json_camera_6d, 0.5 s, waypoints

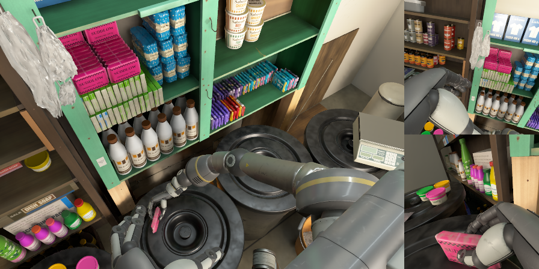R -191 340 1109, -14 99 -4, -99 -14 6, 18, tips 13 23 105, 18 53 105, 3 54 106, -10 54 102, -23 54 92. L -30 113 303, 27 -14 95, 91 37 -21, 81, tips 13 10 103, 18 -89 104, 3 -89 105, -11 -90 102, -24 -88 86. Camera 1772, 2 -61 -79
{"right": {"position": [-0.191, 0.340, 1.109], "rotation": [-0.054, -0.044, -0.998, -0.989, -0.137, 0.060], "gripper": 0.018, "thumb": [0.013, 0.023, 0.105], "index": [0.018, 0.053, 0.105], "middle": [0.003, 0.054, 0.106], "ring": [-0.010, 0.054, 0.102], "little": [-0.023, 0.054, 0.092]}, "left": {"position": [-0.030, 0.113, 0.303], "rotation": [0.322, -0.919, -0.230, 0.906, 0.369, -0.205], "gripper": 0.081, "thumb": [0.013, 0.010, 0.103], "index": [0.018, -0.089, 0.104], "middle": [0.003, -0.089, 0.105], "ring": [-0.011, -0.090, 0.102], "little": [-0.024, -0.088, 0.086]}}

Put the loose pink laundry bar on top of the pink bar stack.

{"right": {"position": [-0.191, 0.342, 1.110], "rotation": [-0.054, -0.044, -0.998, -0.989, -0.137, 0.060], "gripper": 0.000, "thumb": [0.017, 0.058, 0.087], "index": [0.017, 0.034, 0.098], "middle": [0.003, 0.043, 0.101], "ring": [-0.010, 0.045, 0.101], "little": [-0.023, 0.049, 0.092]}, "left": {"position": [-0.030, 0.113, 0.303], "rotation": [0.322, -0.919, -0.230, 0.906, 0.369, -0.206], "gripper": 0.081, "thumb": [0.013, 0.010, 0.103], "index": [0.018, -0.089, 0.104], "middle": [0.003, -0.089, 0.105], "ring": [-0.011, -0.090, 0.102], "little": [-0.024, -0.088, 0.086]}}
